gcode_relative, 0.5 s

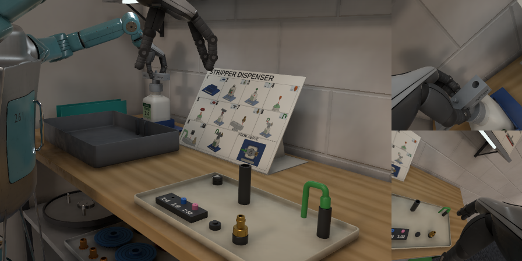R 501 -280 334, 0 0 -100, 100 0 0, 96, tips 15 -12 123, 21 106 124, 4 106 125. L 470 626 225, 0 0 -100, -77 -63 0, 28, tips 16 -24 124, 24 -68 125, 7 -67 125. Base. Camera 470 -975 381, 10 97 -23, 100 -10 1

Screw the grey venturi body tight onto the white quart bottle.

T2 G91 G1 X0.1 Y-1.3 Z-0.5 A0.1 B0.0 C-55.2 S13.5
T2 M100 (thumb) -1.0 -0.4 -0.8
